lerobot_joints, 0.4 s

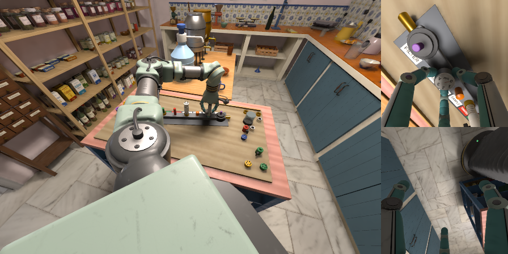R joints 110 69 -87 112 -126 137 84, 396 -380 268, 0 0 -100, 0 100 0, 142, tips 0 -82 147, 71 41 147, -71 41 147. L joints 83 76 -91 92 -122 99 -140, 431 516 69, -1 0 -100, -58 -81 0, 34, tips 0 25 146, 21 -13 146, -22 -13 146. Torso joints 357. Base. Head 61 48. Camera 64 70 570, 32 59 -74, 87 -48 0
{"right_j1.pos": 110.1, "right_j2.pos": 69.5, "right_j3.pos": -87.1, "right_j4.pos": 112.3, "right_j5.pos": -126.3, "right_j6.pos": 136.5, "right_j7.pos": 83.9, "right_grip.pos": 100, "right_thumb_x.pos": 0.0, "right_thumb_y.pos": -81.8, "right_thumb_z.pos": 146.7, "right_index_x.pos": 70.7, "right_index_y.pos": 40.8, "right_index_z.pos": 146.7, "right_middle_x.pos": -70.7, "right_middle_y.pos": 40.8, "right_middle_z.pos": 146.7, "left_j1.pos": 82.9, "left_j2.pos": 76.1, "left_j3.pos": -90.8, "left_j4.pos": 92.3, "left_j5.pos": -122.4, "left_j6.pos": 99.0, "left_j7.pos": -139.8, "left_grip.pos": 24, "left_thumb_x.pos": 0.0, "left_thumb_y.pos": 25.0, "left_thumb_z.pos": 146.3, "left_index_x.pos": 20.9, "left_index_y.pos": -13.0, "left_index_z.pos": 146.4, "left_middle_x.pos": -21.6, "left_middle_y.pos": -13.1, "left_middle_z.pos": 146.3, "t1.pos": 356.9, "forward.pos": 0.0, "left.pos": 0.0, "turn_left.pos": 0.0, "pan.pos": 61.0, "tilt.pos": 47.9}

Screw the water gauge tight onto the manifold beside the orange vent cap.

{"right_j1.pos": 110.0, "right_j2.pos": 69.5, "right_j3.pos": -87.1, "right_j4.pos": 112.3, "right_j5.pos": -126.3, "right_j6.pos": 136.5, "right_j7.pos": 83.9, "right_grip.pos": 100, "right_thumb_x.pos": 0.0, "right_thumb_y.pos": -81.8, "right_thumb_z.pos": 146.7, "right_index_x.pos": 70.7, "right_index_y.pos": 40.8, "right_index_z.pos": 146.8, "right_middle_x.pos": -70.7, "right_middle_y.pos": 40.8, "right_middle_z.pos": 146.8, "left_j1.pos": 83.7, "left_j2.pos": 76.2, "left_j3.pos": -91.8, "left_j4.pos": 92.7, "left_j5.pos": -122.2, "left_j6.pos": 98.7, "left_j7.pos": -159.1, "left_grip.pos": 26, "left_thumb_x.pos": 0.0, "left_thumb_y.pos": 27.8, "left_thumb_z.pos": 146.5, "left_index_x.pos": 22.6, "left_index_y.pos": -14.4, "left_index_z.pos": 146.7, "left_middle_x.pos": -23.7, "left_middle_y.pos": -14.4, "left_middle_z.pos": 146.5, "t1.pos": 356.9, "forward.pos": -0.1, "left.pos": 0.1, "turn_left.pos": 0.0, "pan.pos": 61.0, "tilt.pos": 47.9}
